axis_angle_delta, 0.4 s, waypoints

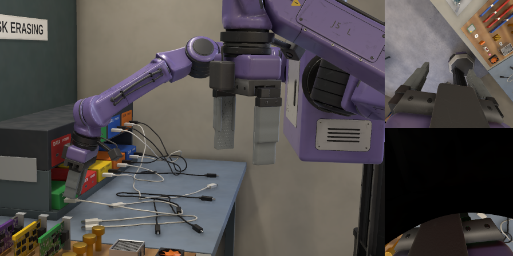R 659 -29 925, 25 -3 -97, -9 -100 1, 28. L 258 523 1161, 0 0 -100, 48 -88 0, 94. Base. Camera 281 1201 1292, 7 -99 -16, -100 -7 2

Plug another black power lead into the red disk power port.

right position: -8.2 -1.9 1.9; rotation: 0.00 -0.01 1.00 30.3; gripper: 2.3
left position: -0.1 0.0 0.0; rotation: 0.21 -0.98 0.01 0.1
base: 0.0 0.0 0.0
